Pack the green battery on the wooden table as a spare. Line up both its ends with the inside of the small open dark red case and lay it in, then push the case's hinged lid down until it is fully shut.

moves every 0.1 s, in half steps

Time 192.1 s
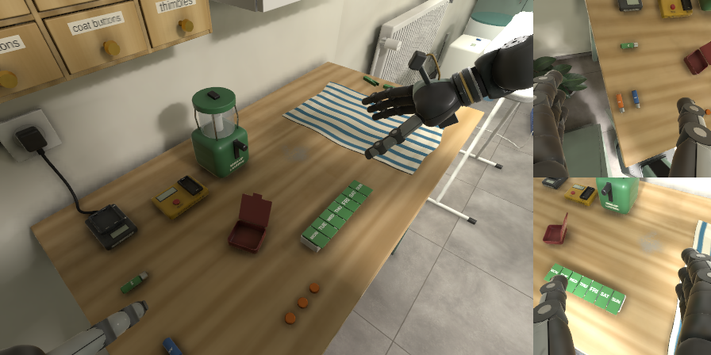C545 R553581369427564522525496597126t500425645i523574647m500574647r477574647e668570337 L449582269487583554585481550126t500576645i523426647m500426647r477426647e501473263

R501498498 L501498498
Ri500503499r500503499
Ri500511495r500511495
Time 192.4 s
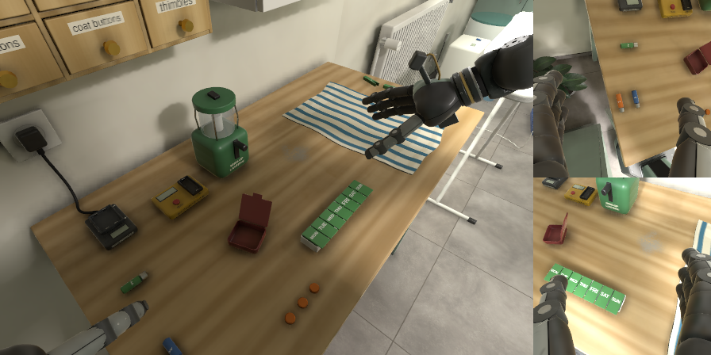C545 R553581369427564522525496597126t500425645i523575646m500574647r477575646e668570337 L449582270487583554585481550126t500576645i523426647m500426647r477426647e501473263

Ri500517491r500517491
Ri500521487r500521487
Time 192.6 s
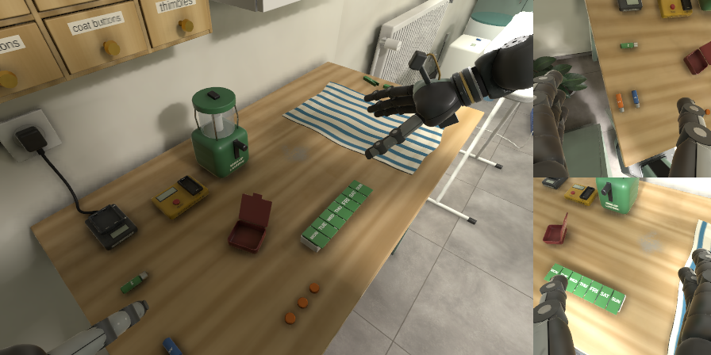C545 R553581369427564522525496597126t500425645i523583643m500574647r477583643e668570337 L449582270487583554585481550126t500576645i523426647m500426647r477426647e501473263

Ri500517489r500517489
Ri500511492r500511492
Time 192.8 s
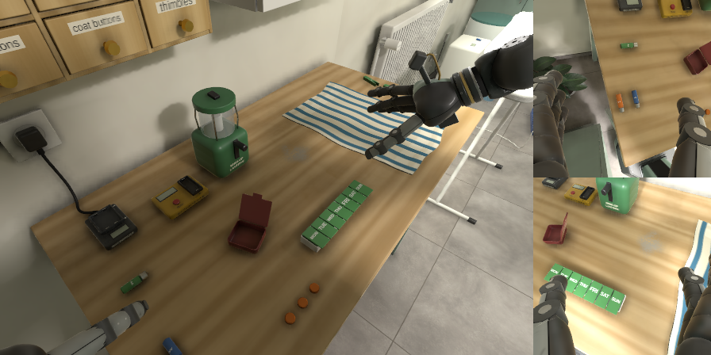C545 R553581369427564522525496597126t500424645i523595635m500574647r477595635e668570337 L449582270487583554585481550126t500576645i523426647m500426647r477426647e501473263

Ri500507494r500507494
hold
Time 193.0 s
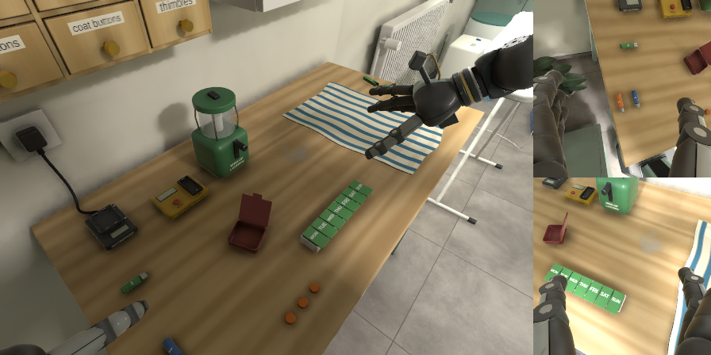C545 R553581369427564522525496597126t500424645i523601631m500574647r477601631e668570337 L449582270487583554585481550126t500576645i523426647m500426647r477426647e501473263

hold
R485500489502498500500t500504500m500496500e494490516
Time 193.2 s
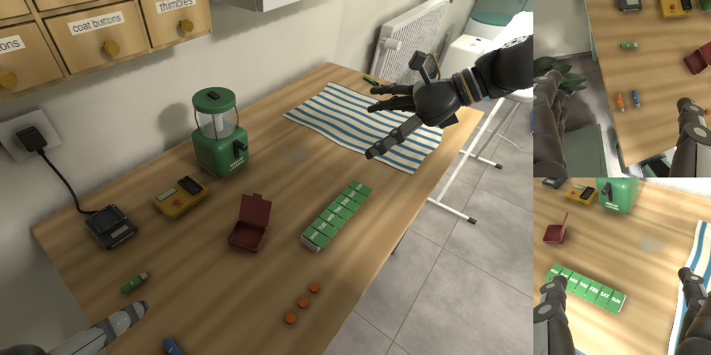C545 R553581369427564522525496597126t500425645i523602629m500574647r477602629e668570337 L449582270487583554585481550126t500576645i523426647m500426647r477426647e501473263

R462502478502494500500t500507500m500493500e483480533
R441506469501492498500t500510500m500490500
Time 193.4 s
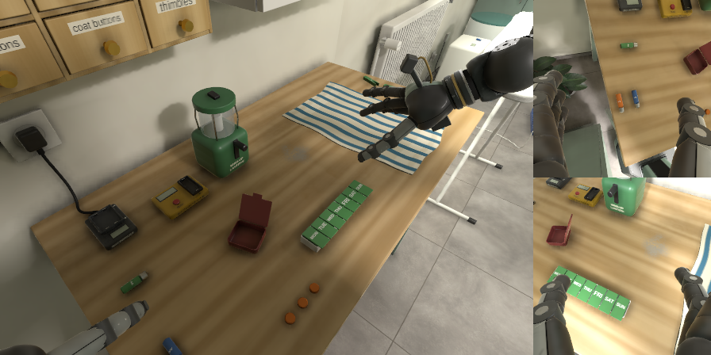C545 R547582366427565520522495597121t500429645i523602629m500568647r477602629e666568341 L449582269487583554585482550126t500576645i523426647m500426647r477426647e501473263

R429508461501490498500t500511500m500490500
R424508458501490498500t500509500m500490500
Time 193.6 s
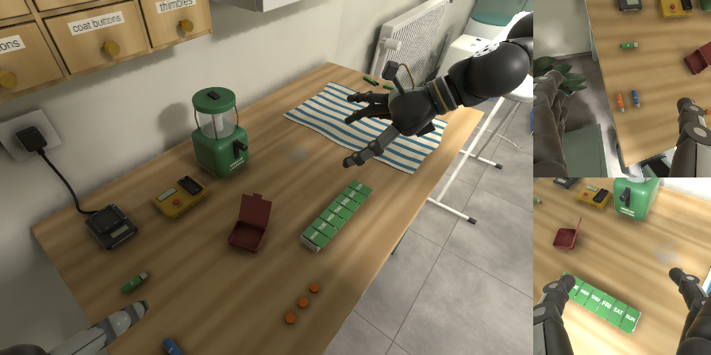C545 R539583362427566518519494598108t500436646i523602629m500561647r477602629e659570344 L449582270487583553585481550126t500576645i523426647m500426647r477426647e501473263

R426506458501490498500t500508499m500490499
R426506456503490497500t500506499m500489499
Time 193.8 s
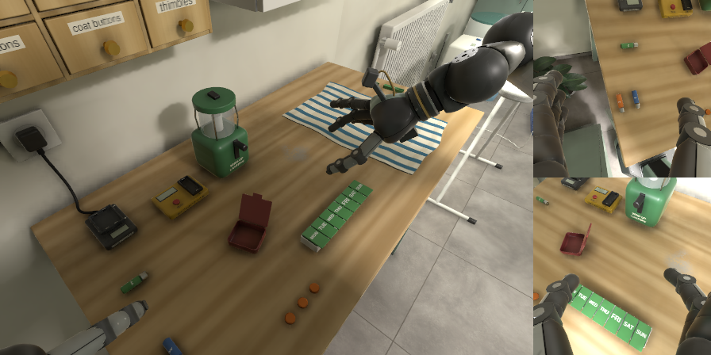C545 R531584358427566515515494599097t500440645i523602629m500555647r477602629e650572346 L448582270487583553585481550126t500576645i523426647m500426647r477426647e501473263

R426508458503488497500t500506500m500489500
R424508458501488498500t500507500m500489498
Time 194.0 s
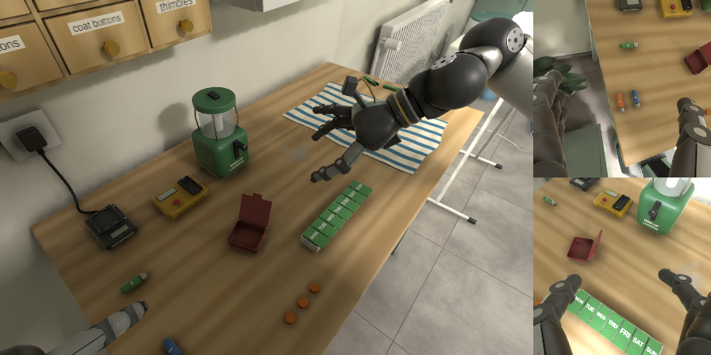C545 R522586353427567513510492599088t500443645i523602629m500549646r477602629e641574346 L449582269487583554585481550126t500576645i523426647m500426647r477426647e501473263

R424508458501490498500t500508500m500489494
R424508457503490497500t500509500m500489489
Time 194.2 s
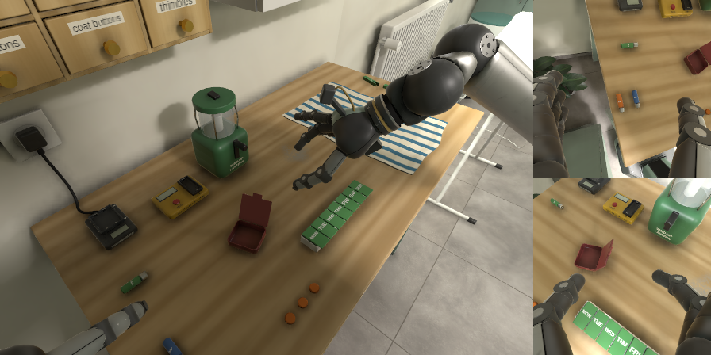C545 R513587349427568510506492599075t500447645i523602629m500540643r477602629e632575346 L449582269487583553585481550126t500576645i523426647m500426647r477426647e501473263

R426506458503490497500t500509499m500490487
R426506458502490500500t500509496m500490490
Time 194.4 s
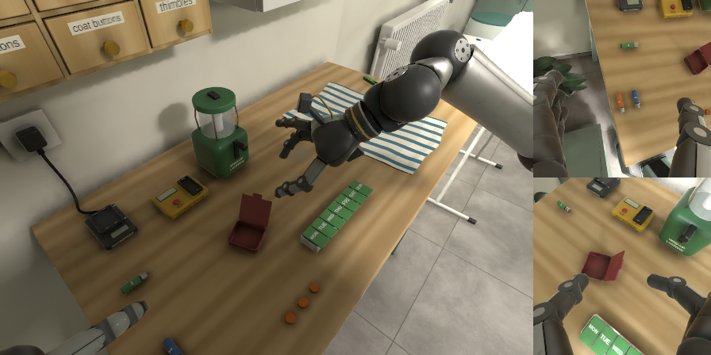C545 R505588345428568508503491600063t500452645i523602629m500533634r477602629e623576345 L448582269487583554585481550126t500576645i523426647m500426647r477426647e501473263

R427508460502490500500t500509493m500490495e426512473
R429508459501490498500t500509490m500497498e425508471
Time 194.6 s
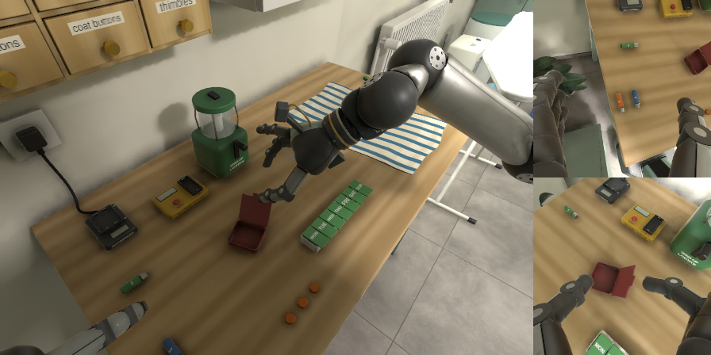C545 R497589340428569506498490599052t500459641i523602629m500528631r477602629e615577342 L449582269487583554585481550126t500576645i523426647m500426647r477426647e501473263

R426508458501490498500t500509487m500497499
R427506460504490499500t500509490m500497500
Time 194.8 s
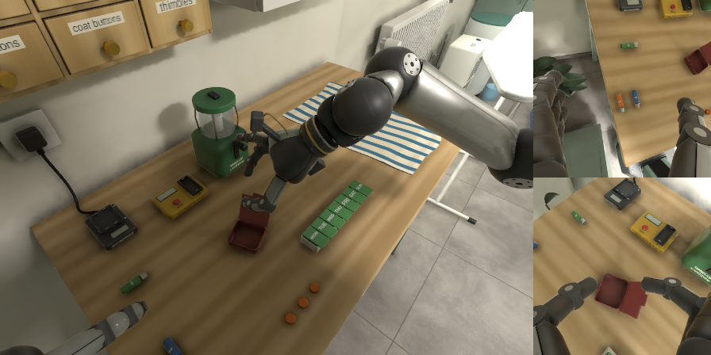C545 R488590336428570504494489599044t500465633i523602629m500527631r477602629e607577340 L448582269487583554585481550126t500576645i523426647m500426647r477426647e501473263

R426508458504488499500t500509494m500497500
R429506459502490500500t500507498
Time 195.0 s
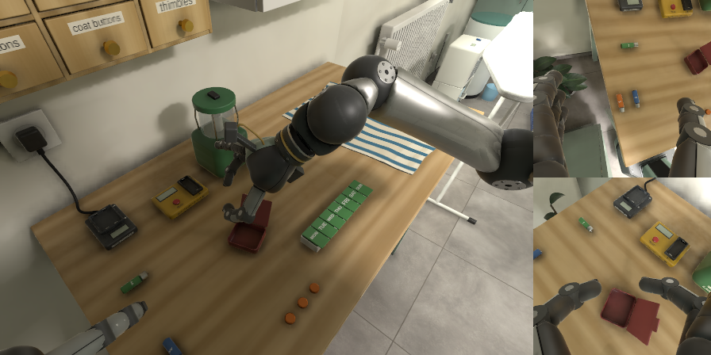C545 R479591331429570501490488599037t500470629i523602629m500525631r477602629e600575338 L448582269487583554585481550126t500576645i523426647m500426647r477426647e501473263

R429506459502490500500t500498503i500499501m500495498r500499501
R427508460504490499500t500507499i500497503m500484493r500497503
